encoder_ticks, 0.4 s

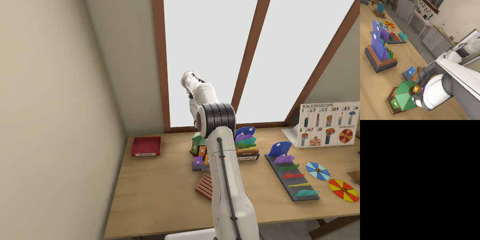R joints 0 49 55 -69 143 101, 648 -61 210, 0 1 -100, -93 -38 0, 35, tips 21 38 176, 34 94 178, 9 94 178, -14 57 94, -30 55 84. Torso joints 522. Base. Camera 27 146 819, 76 -9 -64, -12 -99 0
2043,2609,2670,1260,3674,3198,35,21,38,176,34,94,178,9,94,178,-14,57,94,-30,55,84,522,0,0,2048

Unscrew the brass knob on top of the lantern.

2023,2572,2736,1284,3565,3189,8,22,54,173,33,83,176,9,84,175,-14,57,91,-30,55,81,522,0,0,2048
